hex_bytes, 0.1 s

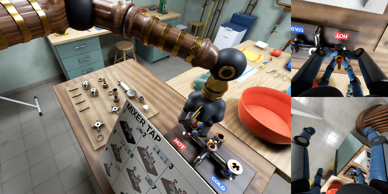R 298 246 -368, 0 100 0, -41 0 91, 195, tips 0 -110 179, 109 0 179, 0 109 179, -109 0 179. L 212 463 297, 0 100 0, -100 0 -2, 29, tips 0 23 180, 23 1 179, 0 -25 180, -24 -1 180. Base. Camera 569, 3 71 70, 100 -4 0

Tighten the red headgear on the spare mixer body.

8008008008008008000008008008008008008008008008008008008008008008008018015ACD5A80080E80181C7FE8028017E27FE7E78057FF800800800
